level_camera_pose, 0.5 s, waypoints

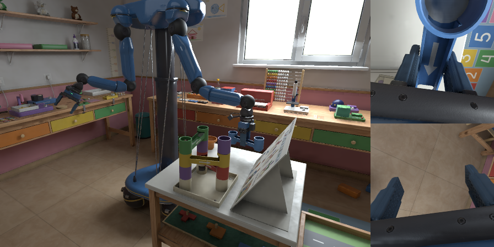R -789 339 1340, -51 79 -34, -83 -56 -5, 94. L 324 466 1067, 2 100 -1, 64 -1 77, 38. Base. Camera 543, 0 32 95, 100 0 0
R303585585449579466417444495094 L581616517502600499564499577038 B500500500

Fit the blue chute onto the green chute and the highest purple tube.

L572597503504600495599497517000
